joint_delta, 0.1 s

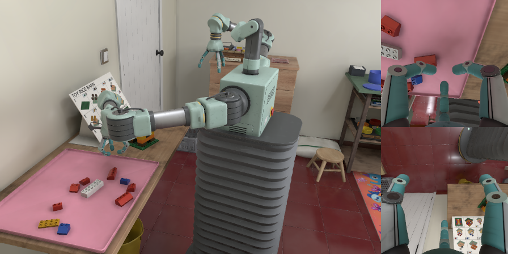R joints -14 107 41 114 -113 134 96, 327 -428 331, 0 0 -100, 35 94 0, 142, tips 0 -82 147, 71 41 147, -71 41 147. L joints 85 46 -90 96 -127 104 -26, 521 260 82, 1 0 -100, 73 -69 0, 34, tips 0 25 132, 22 -13 132, -21 -13 132. Torso joints 396. Base. Camera -251 1230 777, 36 -83 -42, -91 -41 3

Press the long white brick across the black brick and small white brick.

R499500500500500500500500 L486593517498497506591499t500500500i500500500m500500500 B500500500
